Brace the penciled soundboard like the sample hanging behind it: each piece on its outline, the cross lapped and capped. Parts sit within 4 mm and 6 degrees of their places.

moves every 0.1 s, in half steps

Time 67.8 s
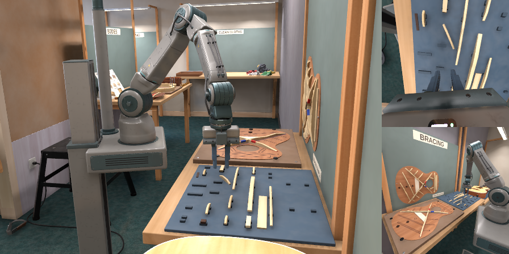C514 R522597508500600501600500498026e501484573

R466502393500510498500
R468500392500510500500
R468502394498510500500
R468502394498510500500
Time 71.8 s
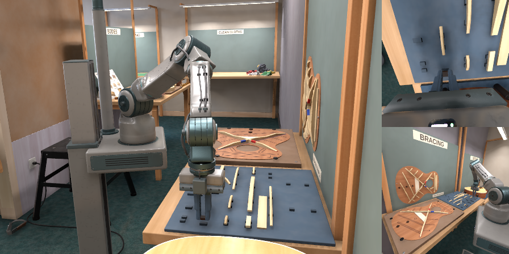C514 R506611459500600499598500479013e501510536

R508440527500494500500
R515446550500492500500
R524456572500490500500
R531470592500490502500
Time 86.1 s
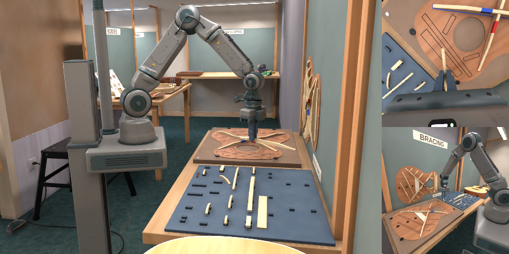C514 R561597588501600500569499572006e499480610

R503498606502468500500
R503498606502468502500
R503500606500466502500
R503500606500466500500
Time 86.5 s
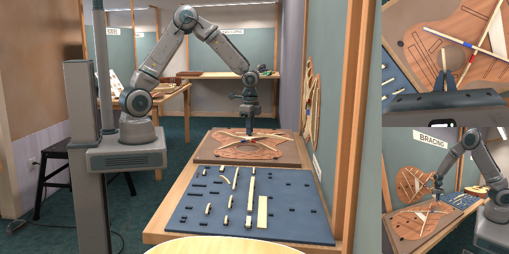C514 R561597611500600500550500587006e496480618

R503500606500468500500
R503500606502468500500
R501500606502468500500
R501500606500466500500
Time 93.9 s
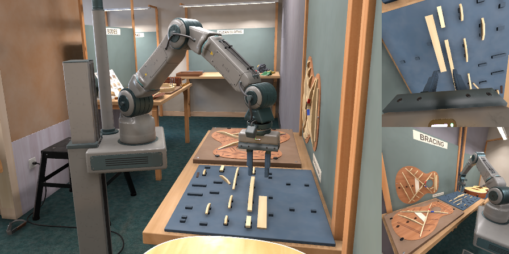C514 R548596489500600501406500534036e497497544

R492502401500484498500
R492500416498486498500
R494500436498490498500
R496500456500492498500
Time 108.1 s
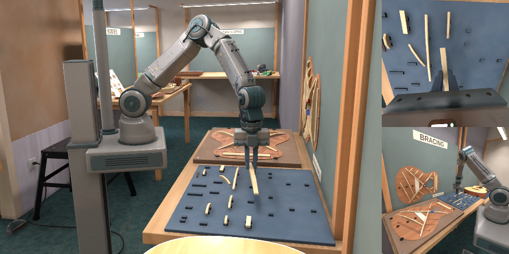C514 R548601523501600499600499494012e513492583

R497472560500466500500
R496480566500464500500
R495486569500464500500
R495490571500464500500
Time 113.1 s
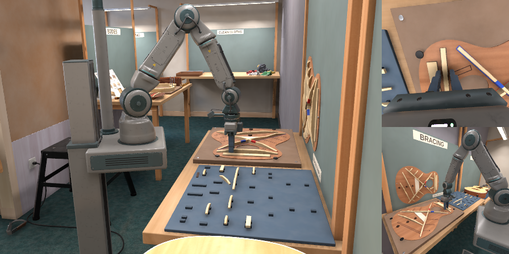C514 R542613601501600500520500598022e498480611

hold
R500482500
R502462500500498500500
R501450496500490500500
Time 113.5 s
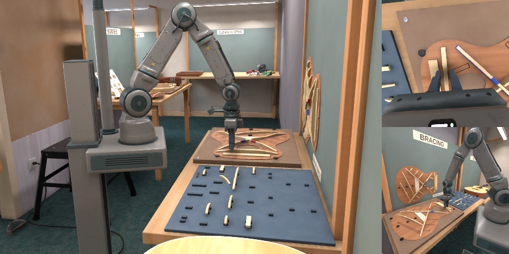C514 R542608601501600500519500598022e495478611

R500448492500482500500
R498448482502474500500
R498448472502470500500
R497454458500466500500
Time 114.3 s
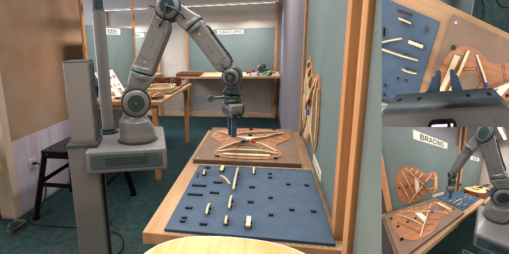C514 R540591583501600501473500596022e482469600

R495492431500464500500
R495498431500464500500
R493500432500464500500
R493500430500464500500
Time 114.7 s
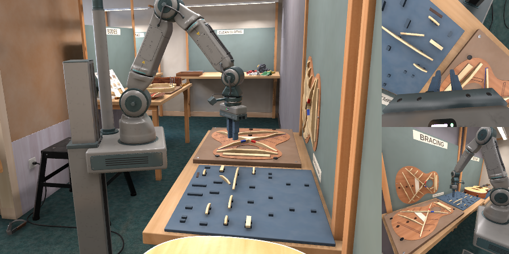C514 R539591570501600501451500587022e482470593

R495500429500464500500
R495502431500464500500
R493502432500464500500e511508475
R493500432500464498500
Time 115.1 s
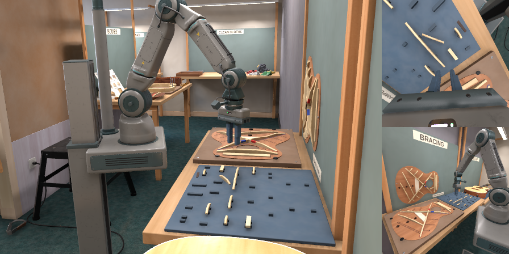C514 R538591553500600501428500569022e484471586

R493500432500466498500
R495500429500466500500
R495502429500464500500
R495500431500464500500
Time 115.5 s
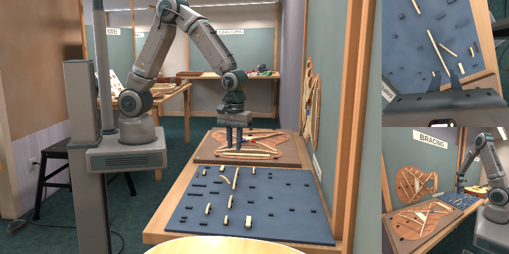C514 R537591538500600501412500548022e486473579

R493500432498464498500
R494500438498468498500
R494500446500472500500
R497500458500478500500
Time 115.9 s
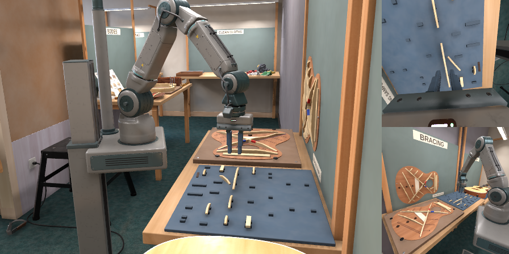C514 R535591525500600501404500527022e487475571

R497502470500484500500
R498500482500490500500
R500500490
R501500496500498498500
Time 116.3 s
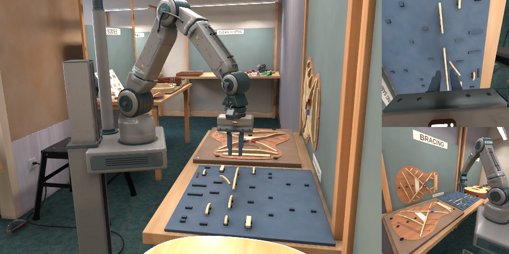C514 R535591522500600501402500521022e487477568

hold
hold
hold
hold
R499520506500500500494
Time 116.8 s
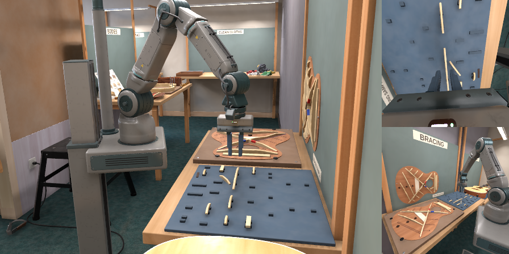C514 R535591522501600501402500520022e487476568

R500540510498500500500
R501550512
R500550510
R500550508
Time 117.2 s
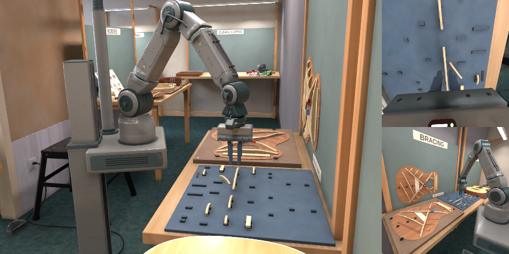C514 R535601524500600500402500520016e491479566

R499548504498500500500
R500546502
R500542502
R500532500
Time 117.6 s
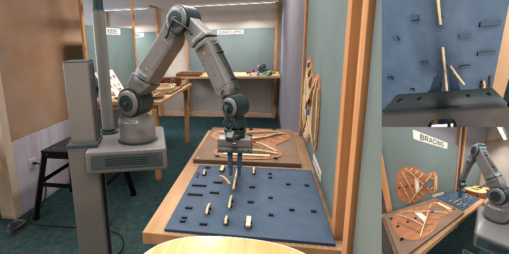C514 R535609525500600499402500520016e496484563

R500524500
R500516500
R500512500
R500506500
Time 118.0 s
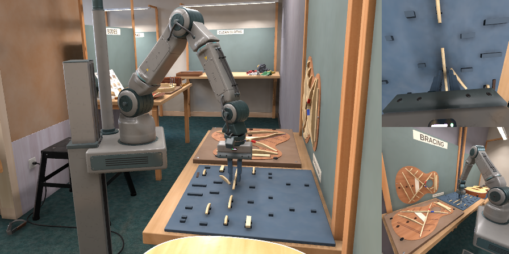C514 R535615524500600499402500520016e498486562

hold
hold
R500500500500500500484
hold
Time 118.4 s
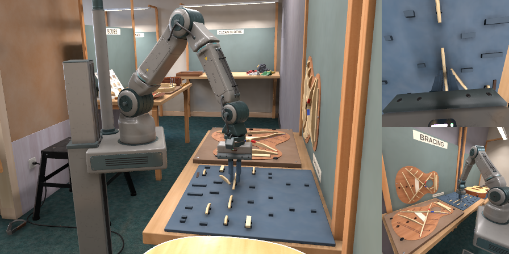C514 R535615524500600499402500520006e498486561

hold
hold
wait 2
R500480500
R500458502e485478524
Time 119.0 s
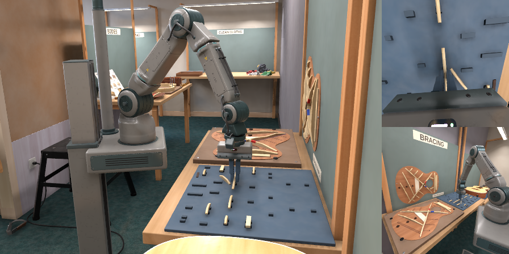C514 R535614524500600499402500520006e497485562

R501444512500506500500
R504440526500512500500
R507446550500516500500
R508456574500518500500
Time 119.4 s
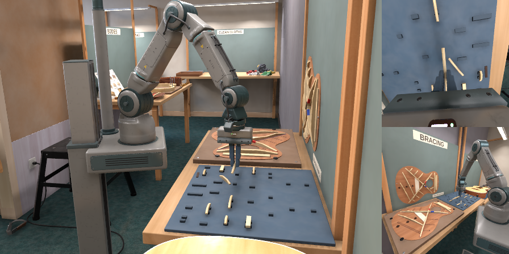C514 R536602530501600499404501528006e492479571

R511470594500520502500
R512482602500522502500
R511492604500522502500
R511496604500522500500
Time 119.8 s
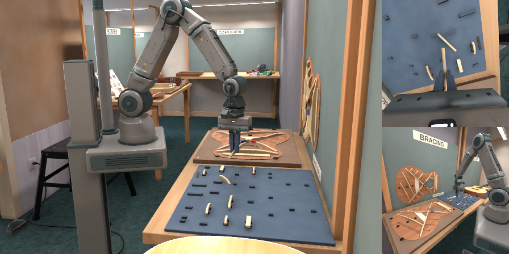C514 R538597551500600499409501542006e489474583

R513498606500522500500
R513500606500522500500
R513500604502522502500
R513498604502524500500
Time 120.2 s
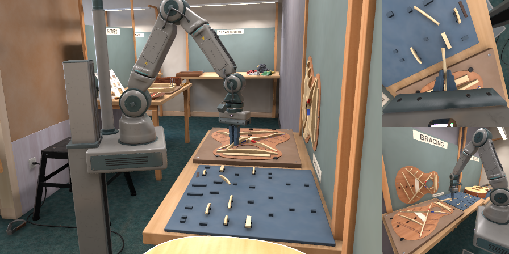C514 R541597571500600499416501555006e487472594

R513500604500524500500
R513500606500522500500
R513500606500522502500
R513500604502522500500e502506553
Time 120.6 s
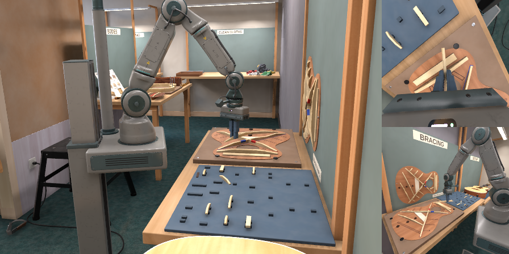C514 R543597594500600499427501568006e487472604

R513500604502522500500
R513498606500522500500
R513500604500522500500
R513500604500522500500
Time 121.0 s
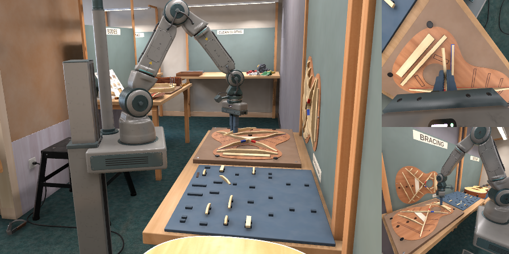C514 R546597619500600499441500580006e487474615

R513500606500522500500
R513500606500522500500
R513500606502524500500
R513500604502524500500
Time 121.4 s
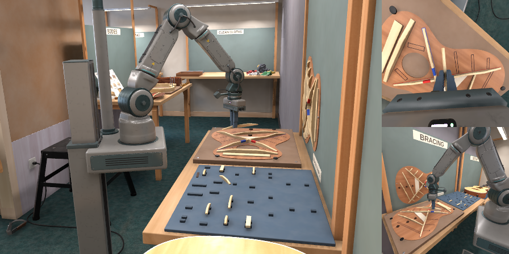C514 R549597642500600500455500589006e488478626

R515500603500522500500
R515502605500522500500
R513508606502522500500
R512514602502522500500
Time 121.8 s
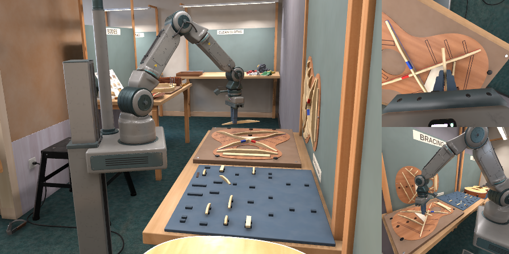C514 R551597661500600500469500595006e489484638

R512520590500520500500
R511526575500518500500e506540554
R508526556502514498500
R504522538502508498500
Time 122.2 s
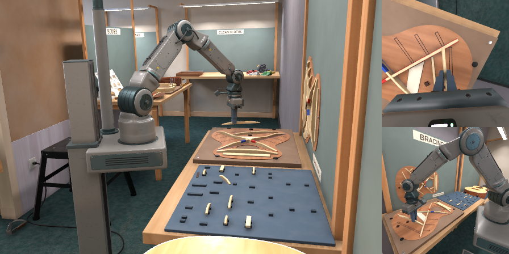C514 R553602681500600500483500599006e490492649

R503516522500506500500
R502510510
R501504504
hold
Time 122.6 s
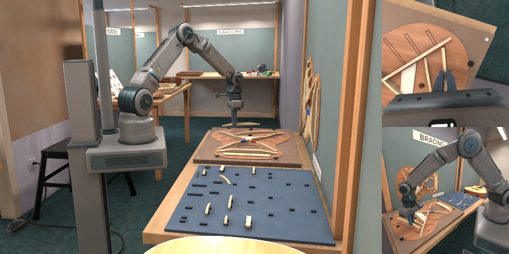C514 R554604684500600500486500599006e491495651

hold
hold
hold
R500512500502500498500
R500524500
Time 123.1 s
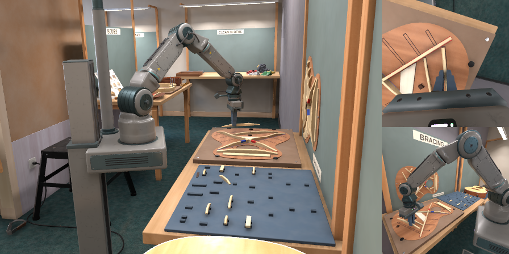C514 R554606684501600501486499599006e491495651

R500530500500500498500
R500528500
R498522500
R500518500
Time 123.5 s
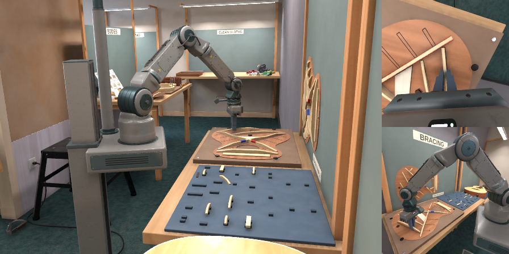C514 R554612684501600500486500599006e493498653

R500514500
R500510500
R500504500
hold
hold
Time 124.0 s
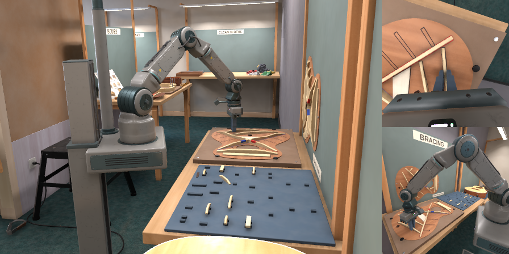C514 R554613684501600500486500599006e493499653

R500504500500498500518
hold
hold
hold
hold
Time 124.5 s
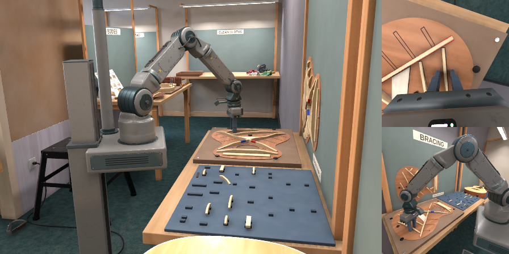C514 R554614684501600500485500599024e494499653

hold
R500480498
R499458496
R497442488500494500500
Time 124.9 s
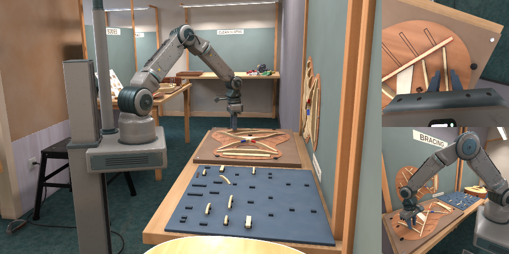C514 R554608684501600500485500599024e492497652

R494442475500486500500
R491448449500480500500
R483458424500476500500
R480472408500472500500
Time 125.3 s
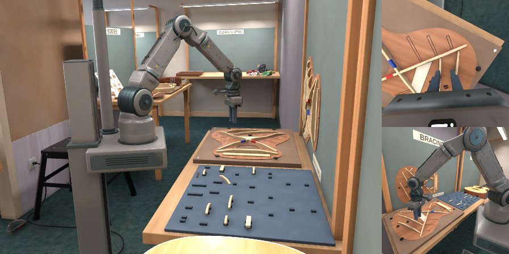C514 R552599674502600501472500596024e489487643

R480484402500472500500
R480492400500472500500
R478496400500472502500
R477498398498472502500
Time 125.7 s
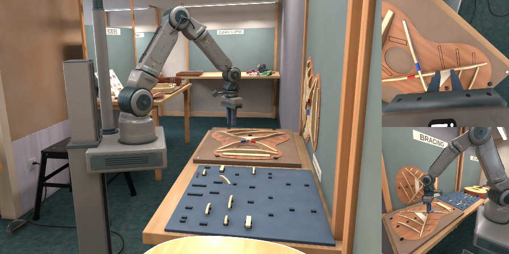C514 R547596650501600501450500587024e487478629

R478500400498474500500e487478452
R478500400500474500500e487480452
R478500400500472500500
R479500398500472500500
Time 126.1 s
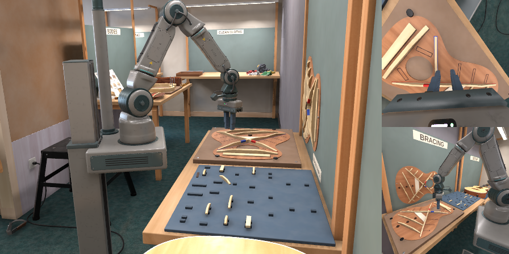C514 R542597629501600501434500575024e484474618

R480500400500472500500
R480500400500472500500
R480500400498472500500
R480500400498472500500
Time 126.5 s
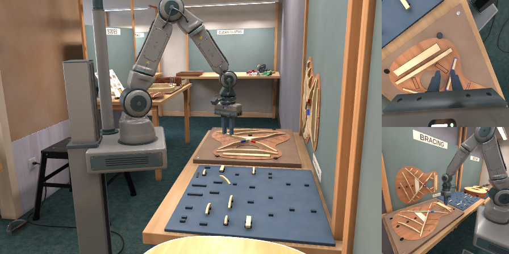C514 R538597607501600501420500560024e483471607

R478500400500472500500
R478500400500472500500
R480500400500472500500
R480504402500472500500
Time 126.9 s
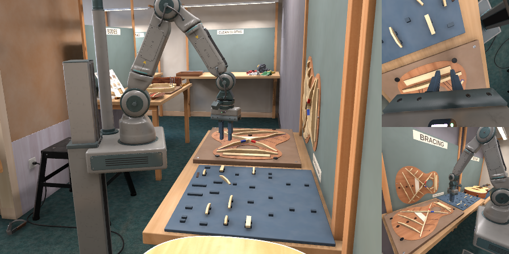C514 R534597585501600501409500542024e481469597

R480506402498474500500
R482508410498476500500
R485512421500478500500
R487512439500482500500e511506477
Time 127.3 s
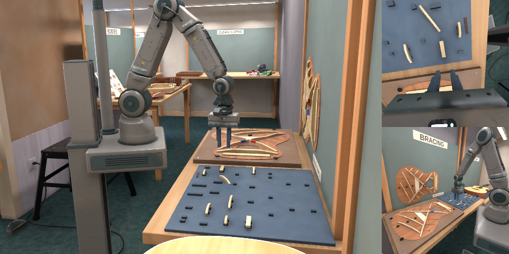C514 R530599567500600501403500526024e482470589

R490512457500486500500
R494508475
R497506486498496500500
R499502494
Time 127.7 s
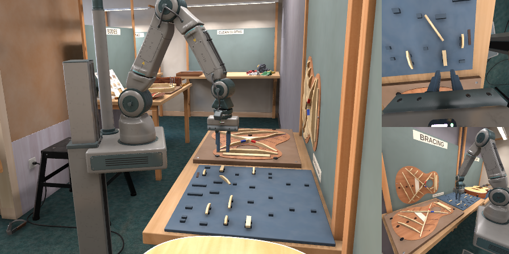C514 R529601562500600500402500520024e484471586

hold
hold
hold
hold
R497512488
